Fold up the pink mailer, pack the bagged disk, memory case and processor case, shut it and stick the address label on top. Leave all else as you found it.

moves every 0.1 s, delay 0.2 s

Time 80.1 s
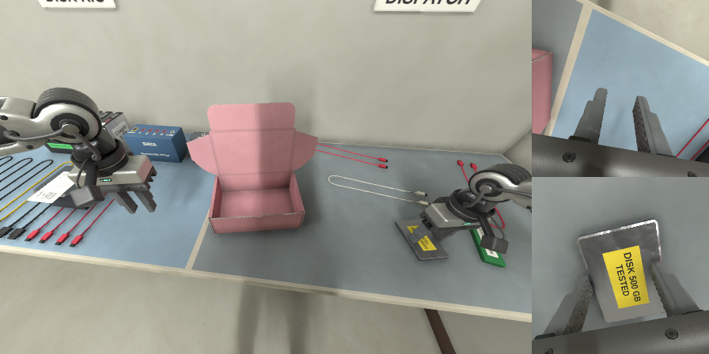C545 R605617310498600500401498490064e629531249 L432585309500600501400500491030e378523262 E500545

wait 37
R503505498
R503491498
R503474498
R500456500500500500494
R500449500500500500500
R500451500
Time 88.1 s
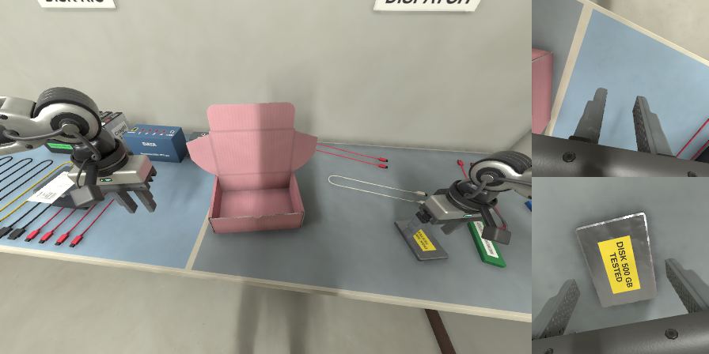C545 R602612311500600500401500490090e628530249 L432585309500600501400500491030e378523262 E500545

R501512500
R500504499
hold
R500500500500500500494
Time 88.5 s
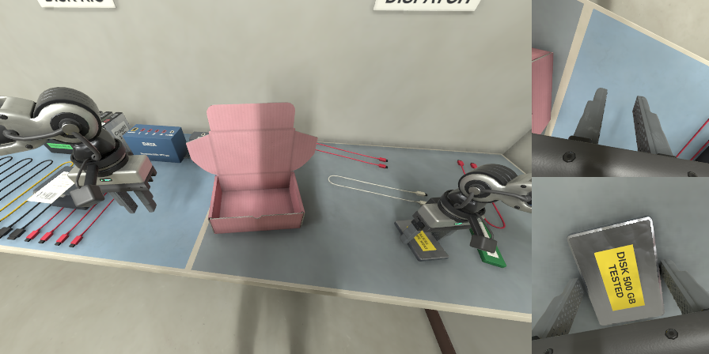C545 R603619311500600500401500490085e628531252 L432585309500600501400500491030e378523262 E500545

hold
R500500500500500500494
R500500500
R500498500500500500494
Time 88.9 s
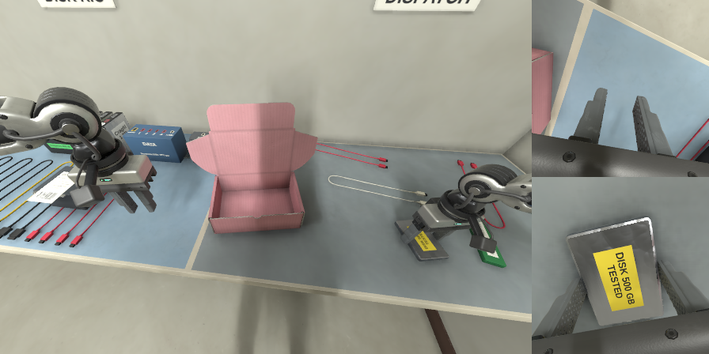C545 R603619311500600500401500490078e628531252 L432585309500600501400500491030e378523262 E500545

R500485500
R500469500
R500455500
R500449500
R500451500
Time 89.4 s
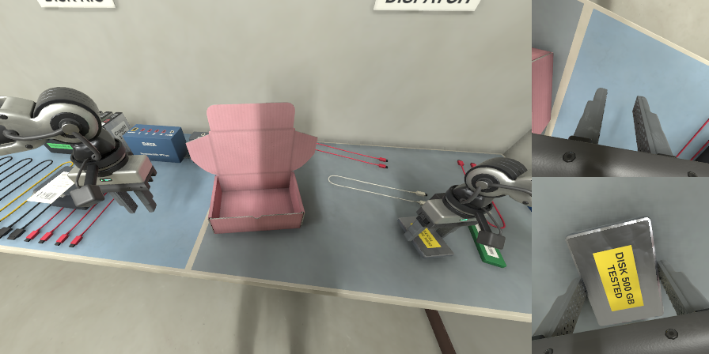C545 R603612311500600500401500490078e628530249 L432585309500600501400500491030e378523262 E500545

R499457500
R500473500
R500490500
hold
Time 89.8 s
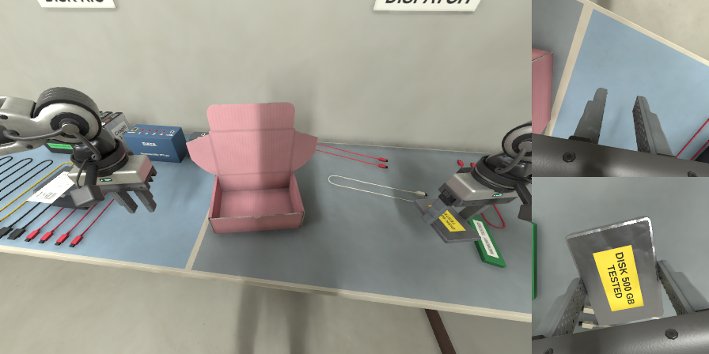C545 R602590311500600500401500490078e629528244 L432585309500600501400500491030e378523262 E500545

hold
hold
R482500503
R464500506e495492521
